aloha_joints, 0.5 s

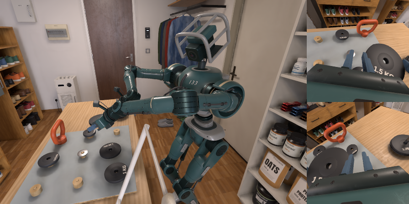R joints 97 27 -103 107 -133 108 118, 536 -178 190, 60 -55 -58, -66 -75 1, 25. L joints 107 16 -118 83 -114 25 53, 639 -38 195, 64 -50 -59, -62 -78 -1, 26. Torso joints 422. Base. Camera 628 681 632, -37 -83 -42, -91 41 -1
[1.861, 0.281, -2.057, 1.443, -1.992, 0.433, 0.928, 0.23, 1.698, 0.467, -1.799, 1.869, -2.327, 1.877, 2.053, 0.23, 0.422, 0.000, 0.000, 0.000]

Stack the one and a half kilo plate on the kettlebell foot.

[1.857, 0.271, -2.034, 1.463, -1.993, 0.409, 0.944, 0.27, 1.705, 0.455, -1.787, 1.882, -2.347, 1.847, 2.053, 0.27, 0.423, -0.035, -0.066, -0.153]
